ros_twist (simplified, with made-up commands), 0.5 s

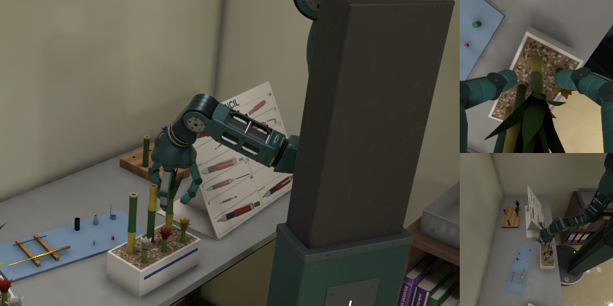R 265 195 157, 0 0 -100, -92 -39 0, 45, tips 0 -31 152, 26 15 152, -27 16 152. Base. Camera -1099 755 988, 80 -41 -43, -41 -91 10

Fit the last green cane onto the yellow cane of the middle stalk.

twist: {linear: {x: 0.000, y: 0.000, z: 0.014}, angular: {x: 0.00, y: 0.00, z: 0.00}}
gripper: {position: 0.059}
thumb: {thumb_x: 0.000, thumb_y: -0.010, thumb_z: 0.000}
index: {index_x: 0.010, index_y: 0.005, index_z: 0.000}
middle: {middle_x: -0.008, middle_y: 0.003, middle_z: 0.000}
cmd_vel: {linear: {x: 0.000, y: 0.000}, angular: {z: 0.000}}
